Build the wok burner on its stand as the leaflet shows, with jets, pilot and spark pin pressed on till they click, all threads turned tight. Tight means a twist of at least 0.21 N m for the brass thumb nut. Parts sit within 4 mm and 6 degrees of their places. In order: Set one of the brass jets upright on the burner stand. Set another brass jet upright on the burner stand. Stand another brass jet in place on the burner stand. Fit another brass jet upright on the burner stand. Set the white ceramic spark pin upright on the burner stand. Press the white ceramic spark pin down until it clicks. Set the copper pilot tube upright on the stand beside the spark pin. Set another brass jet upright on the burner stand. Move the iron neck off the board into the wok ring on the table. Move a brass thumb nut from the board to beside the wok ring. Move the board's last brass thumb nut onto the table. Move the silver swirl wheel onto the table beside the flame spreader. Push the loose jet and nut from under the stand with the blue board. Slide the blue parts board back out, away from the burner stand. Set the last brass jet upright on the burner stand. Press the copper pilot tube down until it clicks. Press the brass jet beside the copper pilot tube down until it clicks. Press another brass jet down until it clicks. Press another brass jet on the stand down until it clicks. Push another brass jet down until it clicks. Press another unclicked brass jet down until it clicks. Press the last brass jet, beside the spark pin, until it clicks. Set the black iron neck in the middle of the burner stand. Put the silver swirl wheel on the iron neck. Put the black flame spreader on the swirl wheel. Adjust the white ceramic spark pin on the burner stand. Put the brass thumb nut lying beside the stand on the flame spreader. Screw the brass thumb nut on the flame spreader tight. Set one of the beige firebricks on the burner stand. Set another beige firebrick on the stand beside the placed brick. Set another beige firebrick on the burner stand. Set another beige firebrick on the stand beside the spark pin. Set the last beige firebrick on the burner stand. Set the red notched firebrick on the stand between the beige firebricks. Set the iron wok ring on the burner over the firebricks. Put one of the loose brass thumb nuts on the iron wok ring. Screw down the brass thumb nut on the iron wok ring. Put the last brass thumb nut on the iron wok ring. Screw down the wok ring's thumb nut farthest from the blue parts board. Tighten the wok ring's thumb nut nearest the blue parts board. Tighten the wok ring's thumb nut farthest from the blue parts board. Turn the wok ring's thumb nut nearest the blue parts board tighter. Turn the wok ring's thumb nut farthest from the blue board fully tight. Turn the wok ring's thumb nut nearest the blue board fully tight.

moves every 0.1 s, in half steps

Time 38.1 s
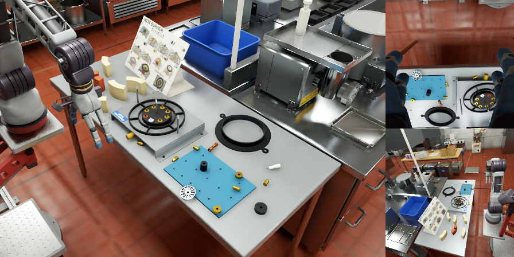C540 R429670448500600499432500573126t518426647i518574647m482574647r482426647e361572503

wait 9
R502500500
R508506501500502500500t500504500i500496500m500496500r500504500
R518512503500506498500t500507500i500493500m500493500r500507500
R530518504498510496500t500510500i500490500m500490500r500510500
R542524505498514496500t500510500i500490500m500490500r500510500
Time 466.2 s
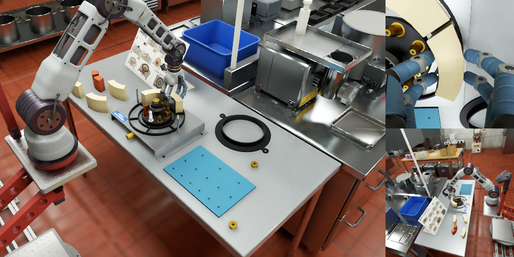C540 R486724570500600501573499569042t518471645i518529646m482529646r482472646e436597523

Rr500497501
hold
R500498500
R500486500t501500500
R496468500
R476444504500498500500
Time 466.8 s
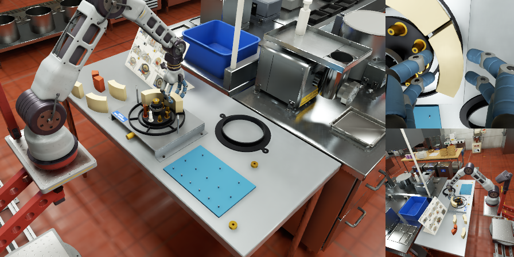C540 R486721570500600501573499569047t519469647i518532647m482531647r482469646e434596522

R448432506500494500500
R418438510500488500500
R397456511500486500500
R383476512500484502500
R379492513500484502500
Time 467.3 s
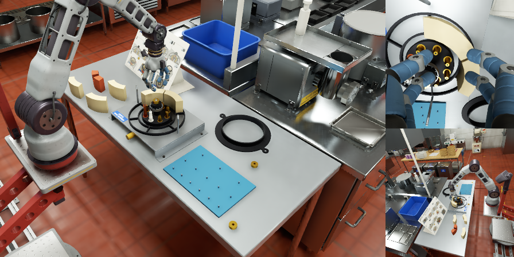C540 R464707572500600501565499576047t519469647i518532647m482531647r482469646e417584517

R379500513500484500500
R377500513500482500500
R379500513498482502500
R379500513498484502500
R379498513500484500500
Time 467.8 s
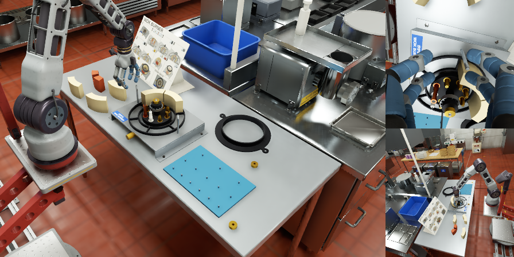C540 R431707575500600500552500585047t519469647i518532647m482531647r482469647e401578515

R379502513500484500500
R381516514500484502500
R387534512500484502500
R400552509500486502500
R418562508500488502500
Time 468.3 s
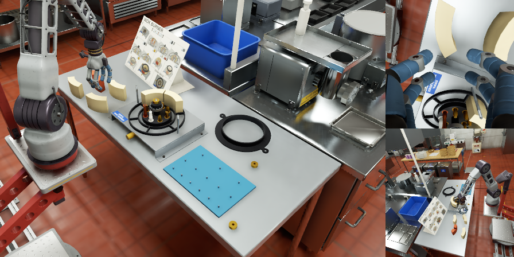C540 R400714578501600500539499592047t519469647i518532647m482531647r482469647e389578520

R450556503
R478540502
R496522500
hold
hold
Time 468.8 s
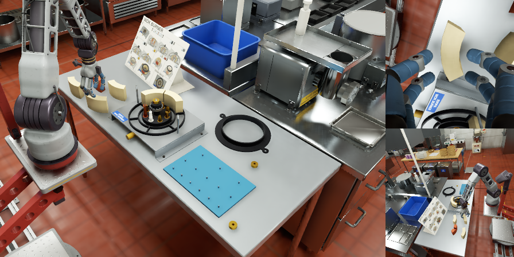C540 R394723579500600500537500593047t519469647i518532647m482531647r482469647e388582527

hold
R500514500
R502528502498498500500
R502542502
R502548500
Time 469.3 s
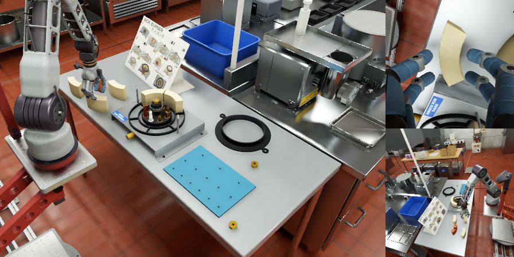C540 R394728579500600499536501593047t519469647i518532647m482531647r482469647e388585531

R500544500
R500532500
R500516500
R500506500
hold
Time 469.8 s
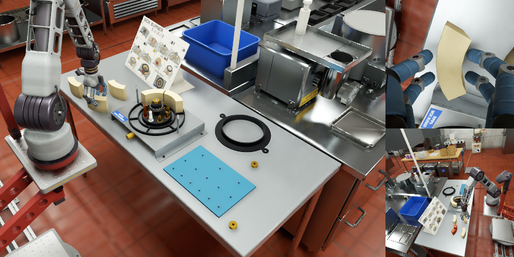C540 R394735579500600500536500593047t519469647i518532647m482531647r482469647e389589537

hold
Rt500502500i500498500m500498500r500502500
Rt500505500i500495500m500495500r500505500
Rt500509500i500491500m500492500r500508500
Rt500505500i500490500r500510500
Rt500505500i500495500m500495500r500505500
Rt500501500i500500499m500501500r500505500
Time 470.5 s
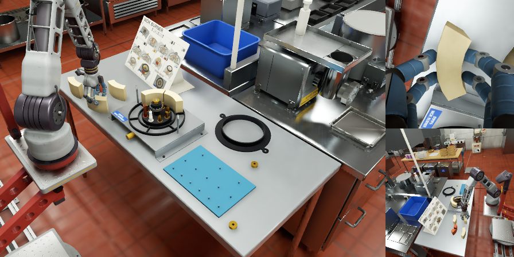C540 R394735579500600500536500593032t519477647i518525647m482525647r482477647e389589537

Rt500518493i500474489m500475490r500523490
Rt500533483i500454473m500454474r500544474
Rt500539476i500446462m500446462r500551463
Rt499537479i500449466m500449466r500548467
Rt499536479i500450467m500451468r500547468
Rt499535481i500451469m500452470r500546470
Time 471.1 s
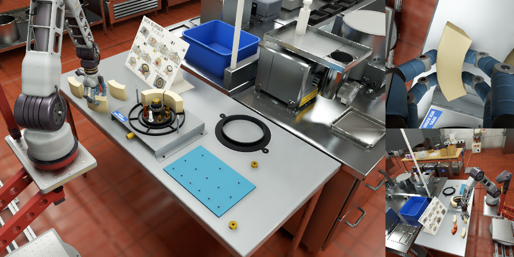C540 R394736579500600500536501593028t519479646i518523646m482523646r482479646e389589537

Rt499534481i500452470r500545471
Rm500453470
Rm500453471r500545472
R500490500
R500474500
R510452497500510498500
R528430492500524498500
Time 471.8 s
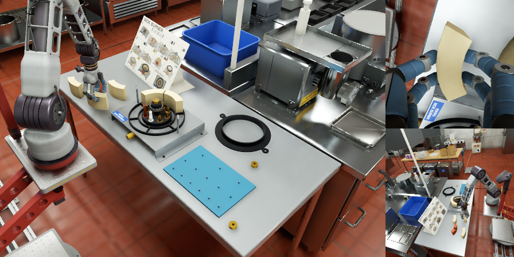C540 R395729578500600499541500591028t519479646i518523646m482523646r482479646e389586533

R551422480500544500500
R572430471500566500500t500533482i500453471
R584440466500578500500
R588444466500582498500
R590444466500582498500
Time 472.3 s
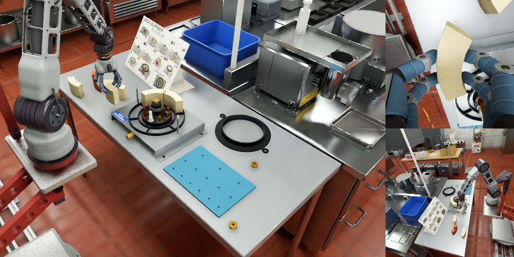C540 R413713571500600500583500555028t519479646i518523646m482523646r482479646e395577516

R590444466500582498500
R590444466500582498500
R590444466500580498500
R578466470500570498500
R559506478500552500500
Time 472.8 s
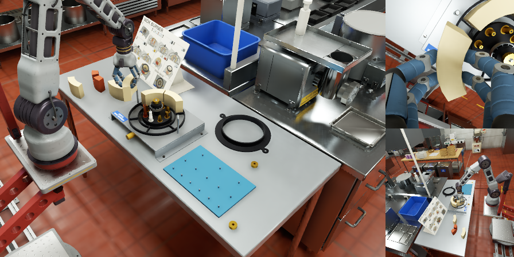C540 R438701562500600500598500481028t519479646i518523646m482523646r482479646e400574504

R535546488498532500500
R518570493
R506570498500502498500
R500554500
R498530500
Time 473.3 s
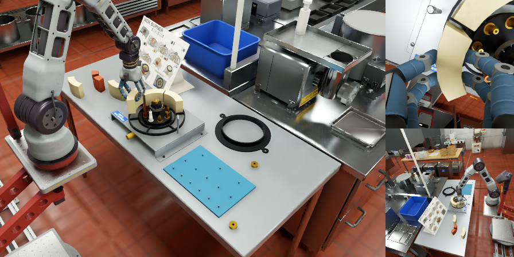C540 R441717560500600500596500472028t519479646i518523646m482523646r482479646e408579513

R500512500
hold
hold
R506502498
R510510497
R508514497
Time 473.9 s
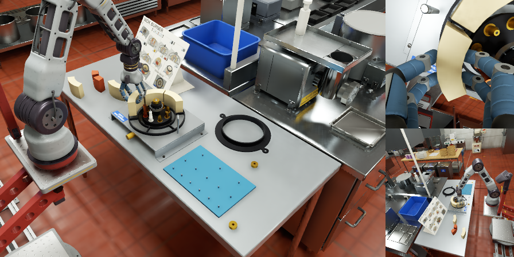C540 R443719560500600500596500472028t519479646i518523646m482523646r482479646e410581515

R502514500
R500514500502500500500
R500516500
hold
R500502500
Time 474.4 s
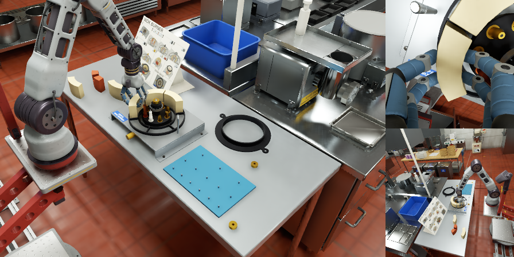C540 R443724560500600500596500472028t519479646i518523646m482523646r482479646e412582518

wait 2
R500500500t499518493i500473489m500473489r500525489
Rt500499500i500499500m500499500r500501500
Ri500500501m500500501r500500501
Ri500501500m500501500r500499500
Rt500500499
Ri500500499m500500499r500500499
Rt500496500i500504500m500504500r500496500
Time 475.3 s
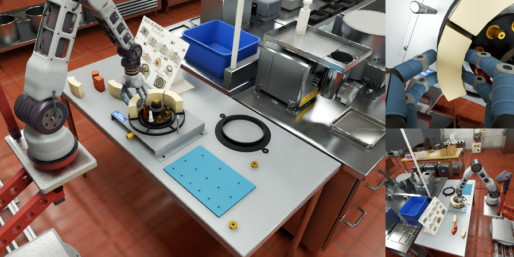C540 R443724560500600501596500472033t519476646i518525646m482526646r482477646e412582518

Rt500492501i500507500m500507500r500492500
Ri500507500m500507500r500492500
Ri500503500m500503500r500495500
Rt499499500
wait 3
R500492500
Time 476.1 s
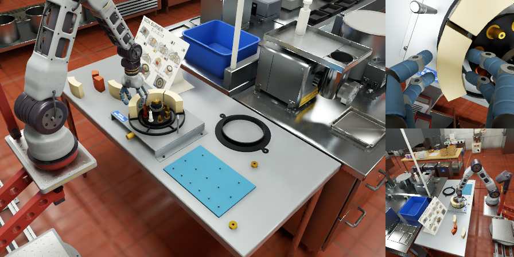C540 R443724560500600501596500472047t518469646i518531646m482532646r482469646e412582518

R500476500
R487462509500494500500
R460454525500486500500
R431458543500476500500
R410474556500468500500
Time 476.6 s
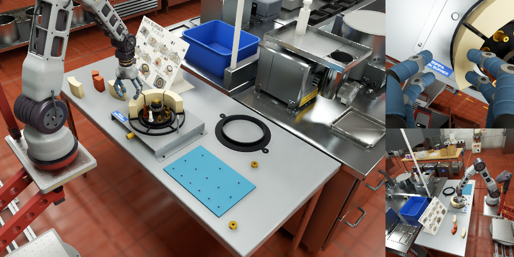C540 R437715563501600501598500479047t518469646i518532646m482532646r482469646e405578514

R400488563498464502500
R398492567500464502500
R399494569500464502500
R397498571500464500500
R396502567500464500500
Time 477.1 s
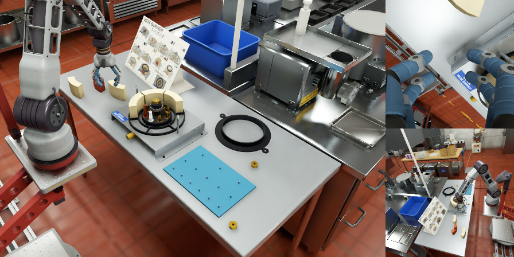C540 R408712583501600500599499515047t518469646i518532646m482532646r482469646e393580522

R394506564500464502500
R394510560500464502500
R392514556502464502500
R392518556502464502500
R394520560500464502500
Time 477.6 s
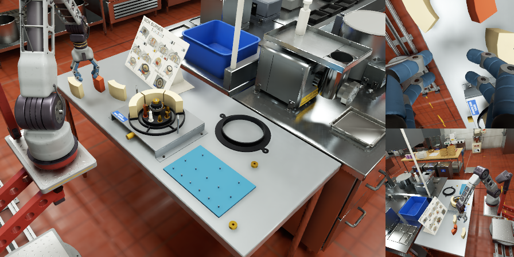C540 R382714597501600500590499544047t518469646i518532646m482532646r482469646e380585533

R400520559500466502500
R408520555500468502500
R431524543502476500500
R461530523502486500500
R487524509
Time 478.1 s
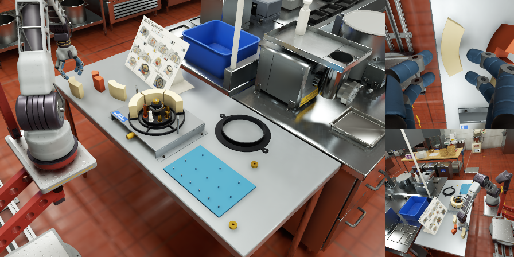C540 R358721610501600500574499567047t518469646i518532646m482532646r482469646e369594543

R498512502
R500502500
hold
hold
R502514502
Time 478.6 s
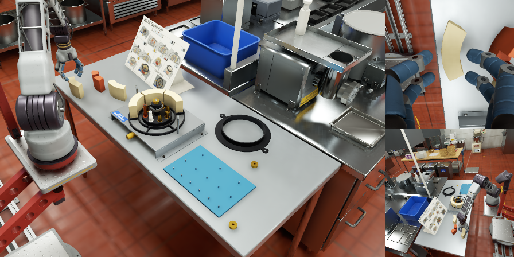C540 R358723611500600501574499567047t518469646i518532646m482532646r482469646e369595544

R502528502
R502542502
R502548502
R502544502
R500532500
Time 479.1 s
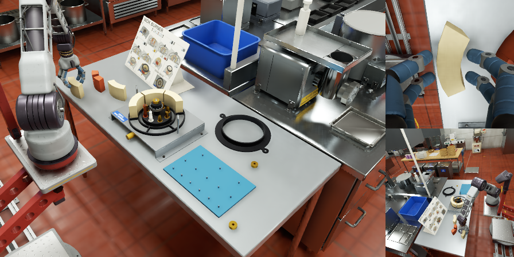C540 R358734611500600500574499567047t518469646i518532646m482532646r482469646e369600550

R500516498
R500506500
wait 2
Rt500501500i500499500m500499500r500501500
Rt500505500i500495500m500495500r500504500
Rt500508500i500492500m500492500r500508500
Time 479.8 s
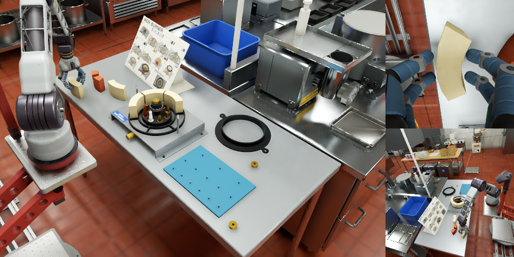C540 R358735611500600501574499567042t518472646i518529646m482529646r482471646e369601551

Rt500510500i500489500m500489500r500511500
Rt500511497i500483496m500483496r500517496
Rt500527487i500461480m500461480r500538481
Rt500541474i500446459m500446459r500553460
Rt500541474i500446459m500446459r500553460
